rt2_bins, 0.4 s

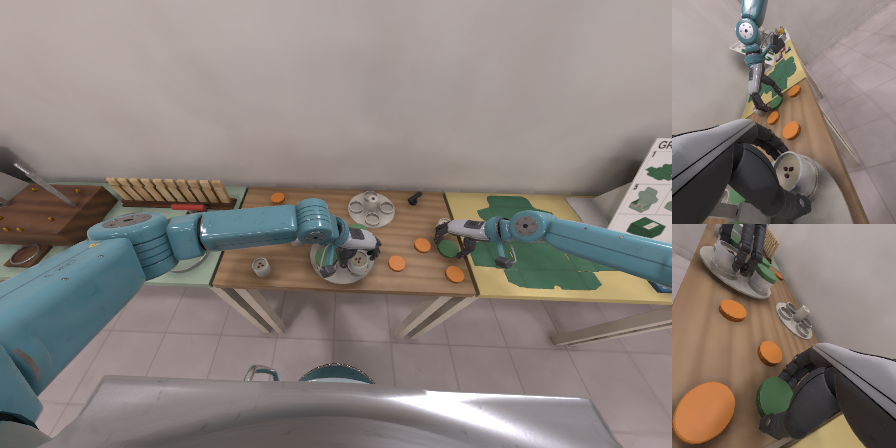R 493 -321 796, 0 0 -100, 70 71 0, 51, tips 15 13 125, 21 78 125, 3 78 125. L 418 -46 839, 0 0 -100, -38 92 0, 63, tips 15 -7 124, 21 -86 125, 4 -86 125. Base. Head 2 53. Camera 136 3 1373, 60 2 -80, 4 -100 0

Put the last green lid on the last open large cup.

0 122 147 145 126 129 100 160 128 129 127 128 126 127 128 127 128 138 134 160 127 129 146 88 128 128 128 128 128 128 128 128 128 128 128 128 128 128
